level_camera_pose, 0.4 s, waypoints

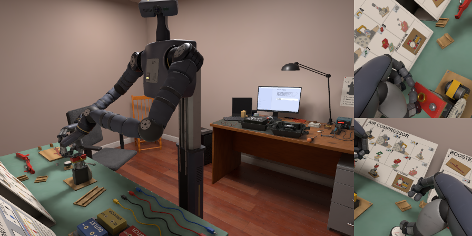R -593 400 1118, 5 81 -58, -52 -48 -71, 46, tips 15 16 124, 24 77 126, 7 77 126, -10 40 66, -21 39 60. L -478 397 917, -1 100 0, 95 1 32, 1, tips 16 -34 107, 19 -57 108, 7 -44 74, -10 -40 66, -21 -39 60. Base. Camera 1383, 0 23 97, 100 2 0
R352600530505581442448452429046t500500500i500500500m500500500r500500500l500500500 L380599479499600500595501532001t500500500i500500500m500500500r500500500l500500500 B500500500

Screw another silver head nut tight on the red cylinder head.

R351600529505581442448453429046m500501500l500500499 L380600479500600499595500531000t502498498i501505498r500500499l500500499
